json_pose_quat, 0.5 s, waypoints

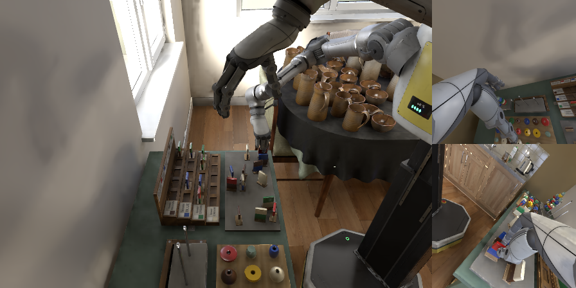R 348 -456 72, 1 4 -100, 32 95 4, 0, tips 17 40 134, 17 59 135, 7 47 74, -11 44 66. L 648 -89 598, 0 0 -100, -100 0 0, 104, tips 9 10 133, 25 -112 135, 6 -113 135, -11 -113 131. Base. Camera 898 335 888, -30 -71 -64, -91 41 -3
{"right": {"position": [0.348, -0.456, 0.072], "rotation": [0.003, 0.160, 0.987, 0.022], "gripper": 0.000, "thumb": [0.017, 0.040, 0.134], "index": [0.017, 0.059, 0.135], "middle": [0.007, 0.047, 0.074], "ring": [-0.011, 0.044, 0.066]}, "left": {"position": [0.648, -0.089, 0.598], "rotation": [0.000, 0.707, -0.707, -0.001], "gripper": 0.104, "thumb": [0.009, 0.010, 0.133], "index": [0.025, -0.112, 0.135], "middle": [0.006, -0.113, 0.135], "ring": [-0.011, -0.113, 0.131]}, "base": [0.000, 0.000, 0.000]}

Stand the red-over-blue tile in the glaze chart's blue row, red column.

{"right": {"position": [0.382, -0.448, 0.152], "rotation": [0.009, 0.303, 0.953, 0.022], "thumb": [0.019, 0.055, 0.129], "index": [0.020, 0.044, 0.130], "middle": [0.007, 0.048, 0.068], "ring": [-0.011, 0.045, 0.060]}, "left": {"position": [0.647, -0.089, 0.599]}}
